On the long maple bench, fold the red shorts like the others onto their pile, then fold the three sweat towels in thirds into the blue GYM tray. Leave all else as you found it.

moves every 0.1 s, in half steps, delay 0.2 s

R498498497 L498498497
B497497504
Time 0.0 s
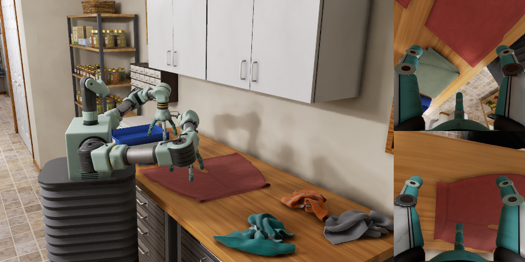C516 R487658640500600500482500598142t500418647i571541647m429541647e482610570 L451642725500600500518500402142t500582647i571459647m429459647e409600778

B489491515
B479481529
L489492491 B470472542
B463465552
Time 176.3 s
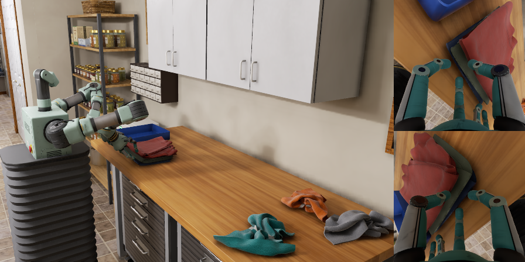C516 R406675743555575536437566459039t500472647i524514647m476514647e423599685 L381675781555575536563434542039t500528647i524487647m476486647e335599820

B485500500
hold
hold
hold
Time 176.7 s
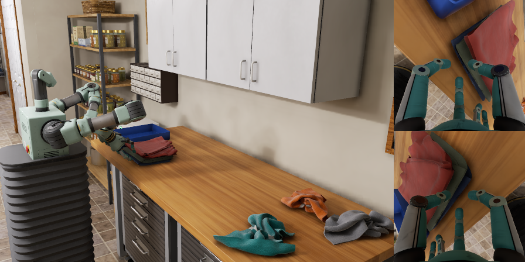C516 R403676741555575536437566459039t500472647i524514647m476514647e419598683 L378675779555575536563434542039t500528647i524487647m476486647e331598817

hold
hold
hold
hold
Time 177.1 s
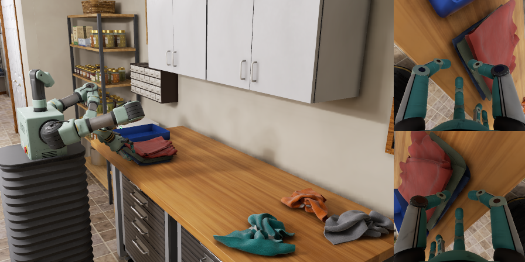C516 R402676741555575536437566459039t500472647i524514647m476514647e419599682 L377676779555575536563434542039t500528647i524487647m476486647e330599817

hold
R500498500
hold
hold
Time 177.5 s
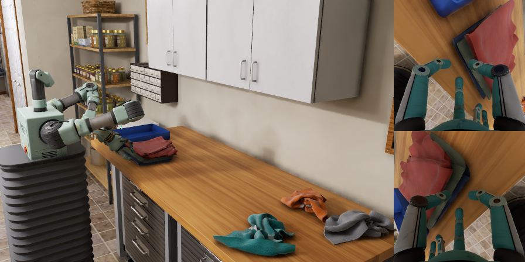C516 R401675740555575536437566459039t500472647i524514647m476514647e419599683 L376675778555575537562434542039t500528647i524487647m476486647e330598817

R503484493498500501500t500498500i502501500m498501500 L496484505498500501500t500502500i502499500m498499500
R508468487498500504500t500490500i509505500m491505500 L492468510498500504500t500510500i509494500m491495500
R518446480496500508500t500481500i516509500m484509500 L490446521496500508500t500519500i516490500m484491500
R524434476494500509500t500475500i522512500m478513500 L489434527494500509500t500525500i522487500m478488500
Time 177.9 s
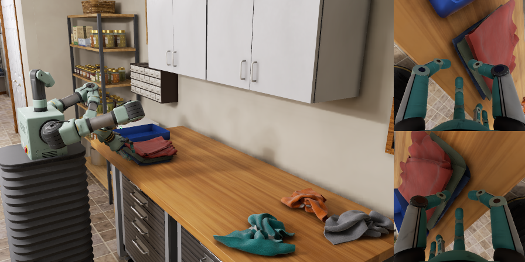C516 R402675740555575536437566459039t500472647i524514647m476514647e419598682 L377675778555575536563434542039t500528647i524486647m476486647e330598817

R529426475492500510500t500473500i524514500m476514500 L491426533492500510500t500527500i524486499m476486499
R529426475494500512500t500477499i521512499m479512499 L492426535492502510500t500523500i521488499m479488499
R528424478494500512500i514508499 L494426536492502510500m486492499
R530424479494500509500m493504499e486466431 L494426536495500511500
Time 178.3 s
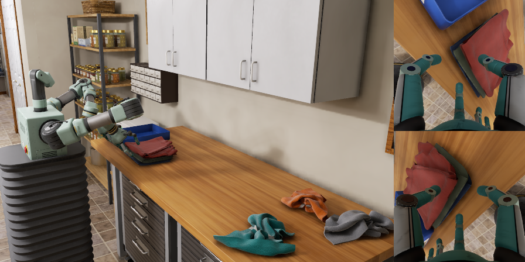C516 R406664736551580533434561456087t500447647i544526648m456526647e419592668 L375664783550580534566439544087t500553647i544474647m456475648e318592823

R529424482494500509500t500498500e483466444 L494424536495500511500
R529426482494500509500e483470451 L494424536494500509500
R529426482492500510500e485474457 L495424538492500510500
R530426484492500510500e483474465 L494426541492500510500
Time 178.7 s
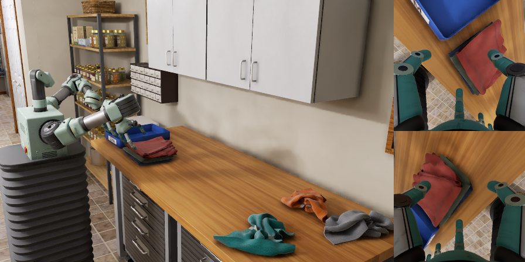C516 R412650732545584530430554454117t500433646i557533647m442533646e417585654 L374650790545584530571446546117t500567647i558467646m442467647e305586827

R531426485494500509500 L494426541494500509500
R530428487494500509500 L496428539494500509500
R525438490496500508500 L496440532496500508500
R519454492496500505500 L497454524497500507500
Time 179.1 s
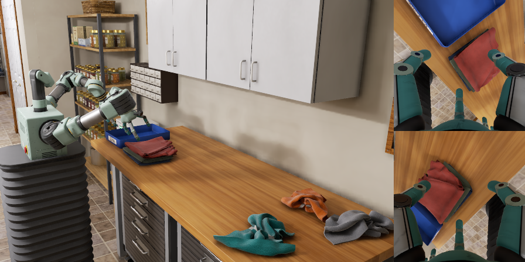C516 R418637730539588526426547451118t500433646i558534647m442533646e414580647 L373637798539588525574453549118t500567647i558467646m442467647e295581827

R511474495498500504500 L498474514
R503488498
R499496498 L497496500500498500500
hold
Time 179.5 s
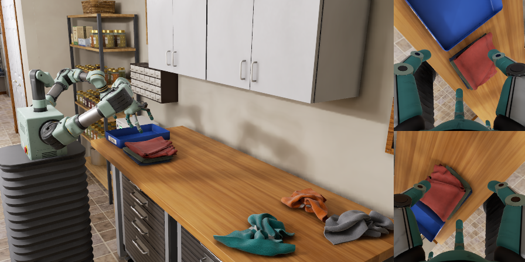C516 R422628728535591524424542450118t500433646i558534647m442533646e412577645 L372628803536591523576458549118t500567647i558467646m442467647e292578827

hold
hold
L499498498 B500498500
B500494500
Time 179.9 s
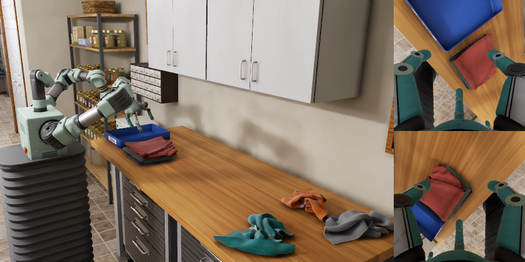C516 R422628728535591523424542450118t500433646i558534647m442533646e412577645 L372627803535591523575458550118t500567647i558467646m442467647e292578826

B501490500
B501485500
B501481500
B502477500
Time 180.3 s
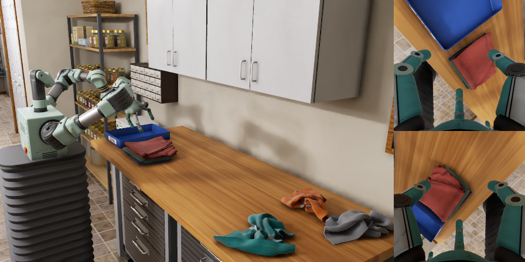C516 R423627727535591523424542450118t500433646i558534647m442533646e413577643 L373628802536591523575458550118t500567647i558467646m442467647e293578825

B502473500
B502469500
B503465500
B503462500
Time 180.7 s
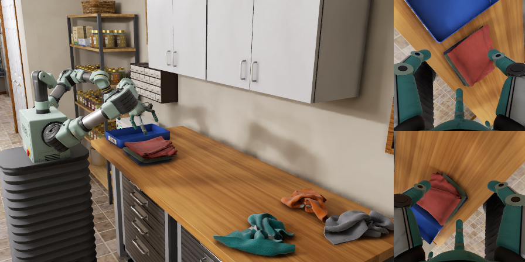C516 R429627719535591523424542450118t500433646i558534647m442533646e419577635 L380627794535591523575458550118t500567647i558467646m442467647e299578817

B503458500
B503455500
B504451500
B504448500
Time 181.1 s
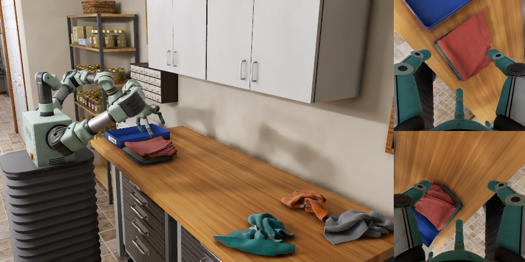C516 R441627704535591523424542450118t500433646i558534647m442533646e429577622 L391628779535591523575458550118t500567647i558467646m442467647e309578804

B504445500
B504443500
B505440500
B505438500
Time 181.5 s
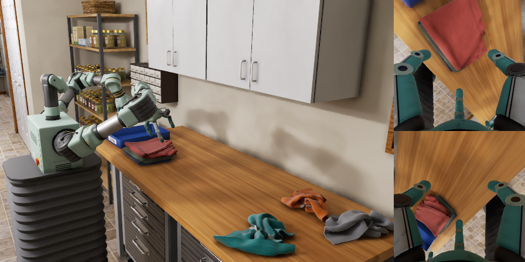C516 R455627686535591523424542450118t500433646i558534647m442533646e443577604 L405628761535591523575458550118t500567647i558467646m442467647e323578786

B505436500
B505434500
B505432500
B505431500
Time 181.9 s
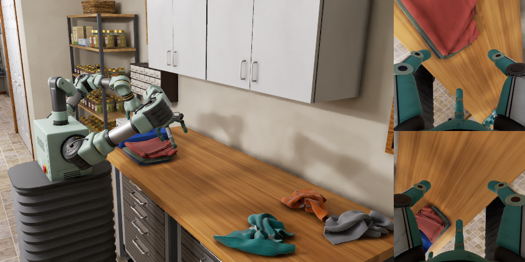C516 R472627664535591523424542450118t500433646i558534647m442533646e459577583 L422628739535591523575458550118t500567647i558467646m442467647e339578765

B505430500
B505429500
B505429500
B505428499
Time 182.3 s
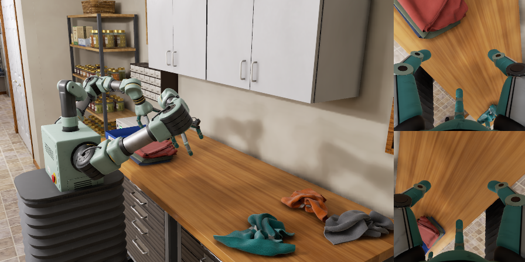C516 R488628643535591523424542450118t500433646i558534647m442533646e477577559 L438627718535591523575458550118t500567647i558467646m442467647e357578741

B505428499
B506428500
B506429500
B505429500
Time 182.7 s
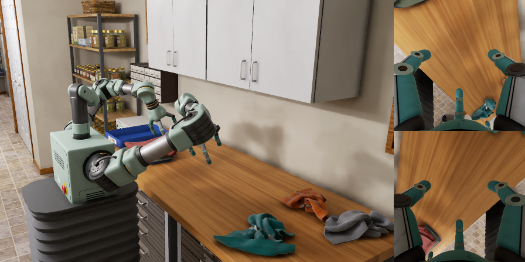C516 R507628618535591523424542450118t500433646i558534647m442533646e496577534 L457627693535591523575458550118t500567647i558467646m442467647e377578716

B505430500
B505432500
B505433500
B505435500
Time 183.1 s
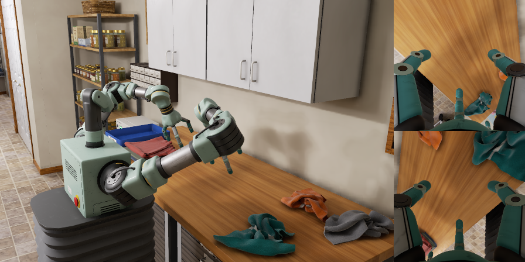C516 R526628593535591523424542450118t500433646i558534647m442533646e515577510 L477628669535591523576458550118t500567647i558467646m442467647e396578692

B505436500
B505439500
B504441500
B504443500
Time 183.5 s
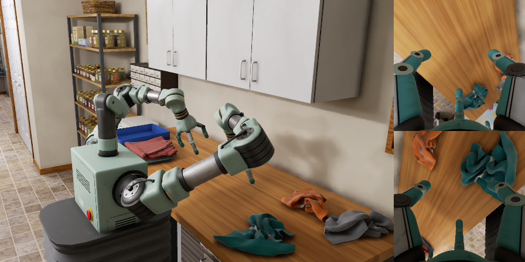C516 R546628568535591524424542450118t500433646i558534647m442533646e533577487 L496627643535591523575458550118t500567647i558467646m442467647e413578669

B504446500
B504449500
B504453500
B503456500
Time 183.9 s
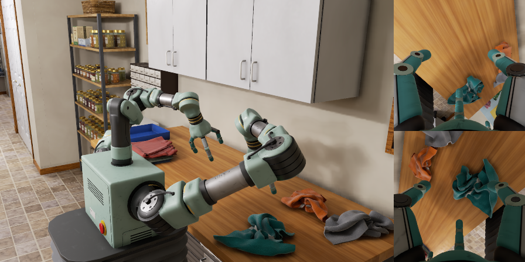C516 R561628548535591524424542450118t500433646i558534647m442533646e548577467 L511627624535591524576458550118t500567647i558467646m442467647e428578649

B503459500
B503462500
B503467500
B502471500
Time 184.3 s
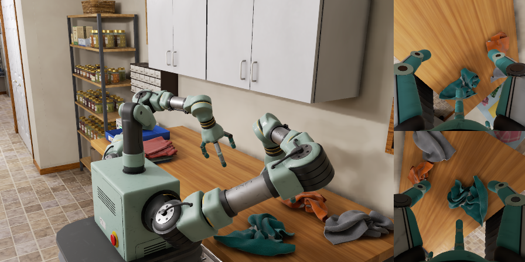C516 R572628534535591524424542450118t500433646i558534647m442533646e560577452 L523627609535591523576458550118t500567647i558467646m442467647e440578634

B502474500
B501478500
B501483500
B501487500
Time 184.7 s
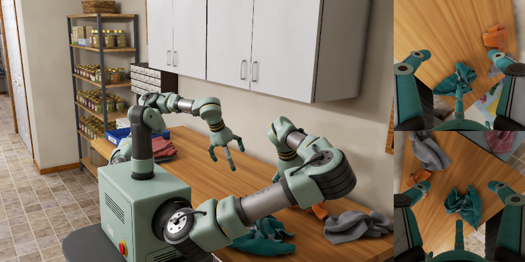C516 R580628524535591524424542450118t500433646i558534647m442533646e568577442 L530627599535591523576458550118t500567647i558467646m442467647e448578623

B501491500
B500495500
hold
hold
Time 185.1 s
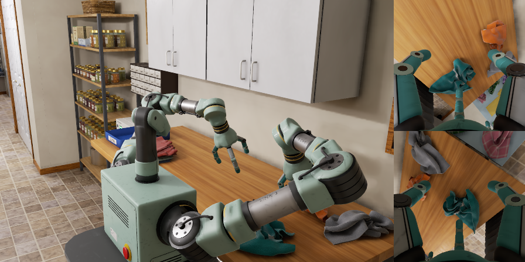C516 R583628519535591524424542450118t500433646i558534647m442533646e572577437 L533627595535591524576458550118t500567647i558467646m442467647e452578619

hold
hold
hold
hold
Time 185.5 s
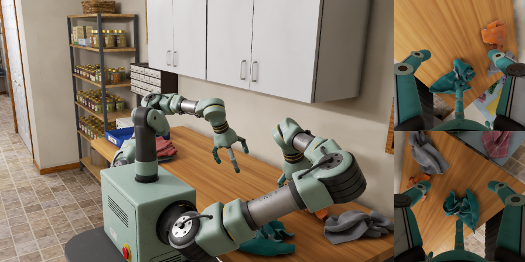C516 R582627520535591523424542450118t500433646i558534647m442533646e572577436 L533627595535591523575458550118t500567647i558467646m442467647e452578618

R498504501498498501500t500511500i493496500m508496500 L494504487498496501500t500489500i492505500m507504500
R496510505495494503500t500515500i490494500m511494500 L487510475495492503500t500486500i489506500m510506500
R492520510492490506500t500513500i490494500m511494500 L480520458492488506500i489506500m510506500
R492526513490486507500t500506500i490494500m511494500 L477526446490484507500i489506500m510506500
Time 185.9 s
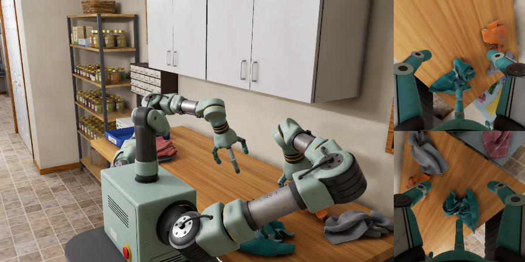C516 R583628520534591523424541449110t500438647i555532647m445532647e572577436 L533628594535591523575458551110t500562647i555468646m445468647e453578618

R493532515490484510500t500502500i490494500m511494500 L475532439489482508500t500498500i489506500m511506500
R495534513490484510500t500502500i490494500m510494500 L477534438487480509500t500498500i489506500m511506500
R495536513489484508500t500505500i490494500m510494500 L479536442487480509500t500495500i490506500m510506500
R493536515489484508500t500508500i490494500m510494500 L479536442487480509500t500492500i490506500m510506500
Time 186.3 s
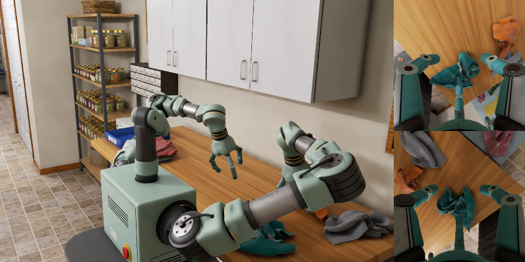C516 R582633522529594520427535441087t500447647i544526647m457525646e574579440 L529633585529593521571464560087t500554647i543475646m456474647e457578617

R493538515489484508500t500511500i491495500m504497500 L478538444489482508500t500490500i490506500m510506500
R493538515490486510500t500512500i496497500m504497500 L478538444489482508500t500488500i496503500m504503500
R492540513490486510500t500504500i499499500m501499500 L481540445489482508500t500488500i496503500m504503500
R492540513489484508500t500505499i491495498m511494498 L484540445487480509500t500498500i499501500m502501500
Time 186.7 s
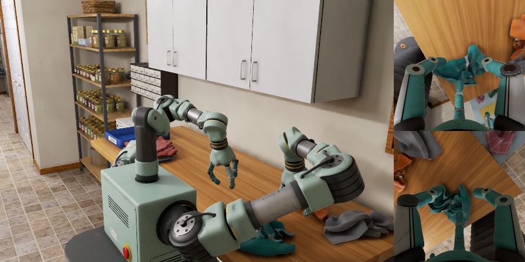C516 R581641525521597515433525431063t500457647i532519647m467519647e576581446 L525641573521597516564474573061t500545647i530482646m469482647e465580616

R495542513490484507500t500503500i498499500m502499500 L485542447486480508500t500494498i489506497m511506497
R495544513490484507500t500507499i492496498m507496498 L485544447487480509500t500496500i499500500m502501500
R492546513491484509500t500516496i484491494m516491494 L486544449489482508500t500491498i492504498m508504498
R491546511492484510500t500501501i503502501m497502501 L487546450491482509500t500483495i484509493m516509493
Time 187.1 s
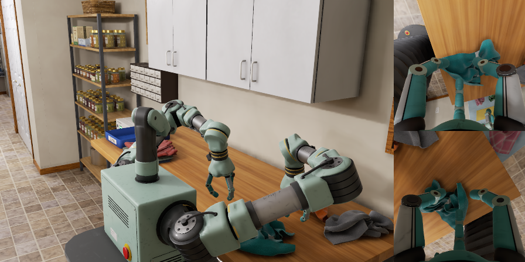C516 R580648528515598510438517423051t500462646i527516646m473515646e578585452 L522648564514598511556483581051t500538647i527485646m472484646e473585614

R492546510492486510500t500497501 L490548451491480509500t500498500i500500501m501500500
R494548512492486510500 L490550451491480509500t500503501i507496502m493496502
R494550512492484510500 L491550452492480510500t500508503
R494552512492484510500 L491550455492480510500
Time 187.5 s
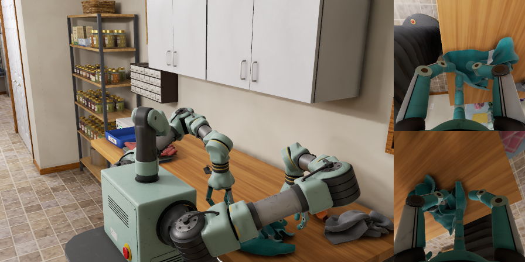C516 R578659530507600505446508416047t500467646i527516646m473515646e579590457 L520659553507600505544492589027t500525644i517490643m483490643e483592612

R493544507495488506500 L494544463493484507500
R495532506496492505500 L495534472493488505500
R495516503 L496518483
hold
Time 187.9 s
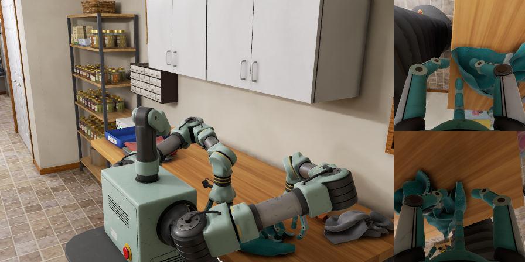C516 R577668532501600501454501411053t500465646i530517647m470517647e581596462 L519668545501600501534499594046t500531646i527484646m473484646e491600609

L496498498500500500500
hold
hold
hold
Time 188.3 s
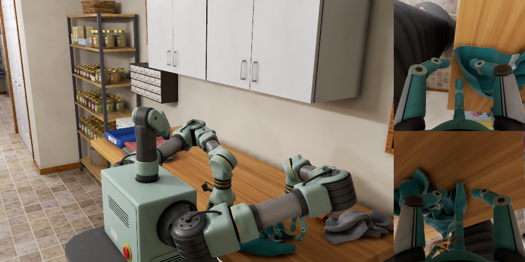C516 R577670533500600500455500411053t500465646i530517647m470517647e581597463 L519670544500600500532500595046t500531646i527484646m473484646e493603608

hold
R497498500500498500500
hold
R498498501
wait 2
